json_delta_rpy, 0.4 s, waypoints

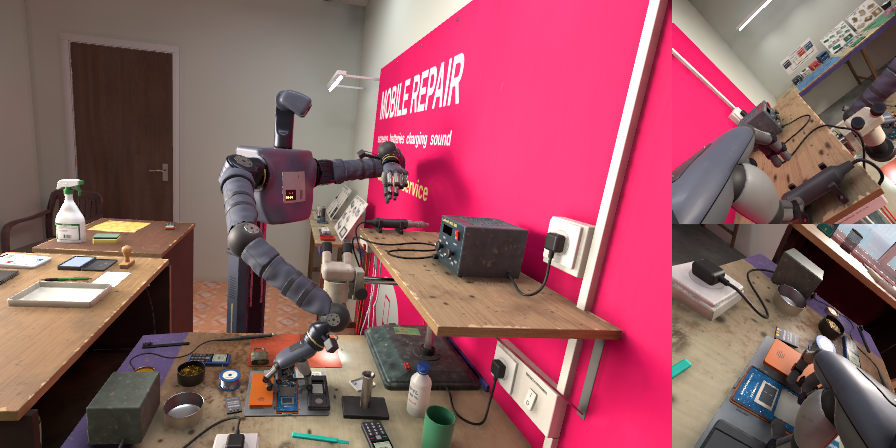R 523 -422 15, 5 -7 -100, -73 -68 1, 30, tips 16 16 108, 17 77 108, 7 45 63, -10 43 56, -22 42 51. L 490 59 469, 23 -25 -94, -63 70 -34, 46, tips 15 -16 124, 24 -77 126, 6 -77 125, -10 -40 66, -21 -39 59. Base. Camera 1062 -1046 630, -56 80 -21, 80 59 9

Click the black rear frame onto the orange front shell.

{"right": {"position": {"x": -0.5, "y": 0.1, "z": 30.0}, "grip": 0.30, "thumb": {"thumb_x": 0.0, "thumb_y": -0.1, "thumb_z": -1.0}, "index": {"index_x": 0.0, "index_y": -0.5, "index_z": 0.1}, "middle": {"middle_x": 0.0, "middle_y": -2.0, "middle_z": 7.0}, "ring": {"ring_x": 0.0, "ring_y": 0.0, "ring_z": 4.0}, "little": {"little_x": 1.0, "little_y": -2.0, "little_z": 5.0}}, "left": {"position": {"x": 0.0, "y": -0.1, "z": 0.0}, "thumb": {"thumb_x": -0.3, "thumb_y": 0.3, "thumb_z": 0.0}, "index": {"index_x": 0.7, "index_y": 0.3, "index_z": 0.0}, "middle": {"middle_x": 0.0, "middle_y": 0.1, "middle_z": 0.0}, "ring": {"ring_x": -0.1, "ring_y": 0.3, "ring_z": -0.5}, "little": {"little_x": -0.3, "little_y": 0.0, "little_z": -0.7}}}
